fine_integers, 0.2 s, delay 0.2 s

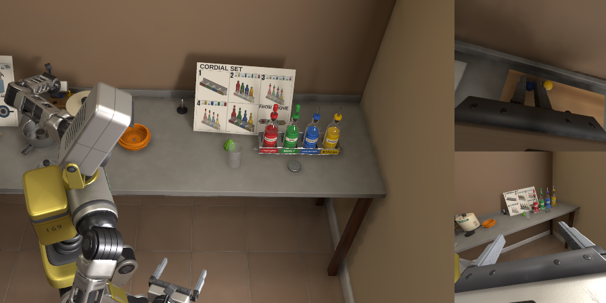R 250 -323 300, 65 75 -16, 76 -64 7, 110. L 44 825 50, 17 56 -81, 95 -30 0, 17. Base. Camera 36 -983 1588, 29 60 -75, 93 -37 6
24981,-32325,29955,-18531,-9310,-16369,11000,4367,82538,5007,-21603,-15907,-7022,1672,0,0,0

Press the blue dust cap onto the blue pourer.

24980,-32325,29954,-18531,-9310,-16369,11000,5881,81233,10162,-21966,-15529,-7154,0,7,0,0
